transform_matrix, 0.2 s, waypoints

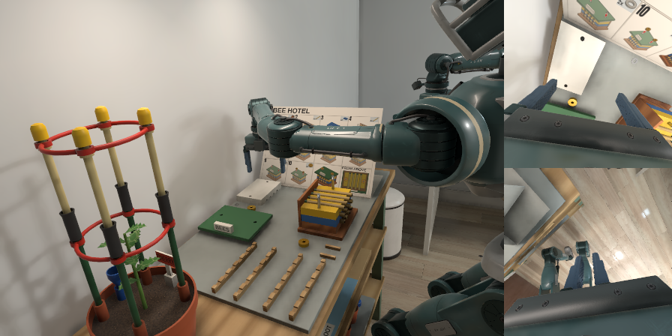R 329 -228 194, 0 1 -100, 3 -100 -1, 18. L 591 283 121, -4 1 -100, -79 -61 2, 110. Base. Camera -340 852 566, 81 -45 -37, -52 -85 -11
right matrix: 1.000 0.028 -0.003 0.329 0.028 -1.000 0.009 -0.228 -0.003 -0.009 -1.000 0.194; gripper: 0.018
left matrix: 0.613 -0.789 -0.041 0.591 -0.790 -0.614 0.012 0.283 -0.035 0.025 -0.999 0.121; gripper: 0.110
base: 0.000 0.000 0.000

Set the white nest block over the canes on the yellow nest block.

right matrix: 1.000 0.028 -0.004 0.329 0.028 -1.000 0.010 -0.228 -0.004 -0.011 -1.000 0.194
left matrix: 0.475 -0.880 0.008 0.630 -0.880 -0.475 0.012 0.291 -0.006 -0.013 -1.000 0.112
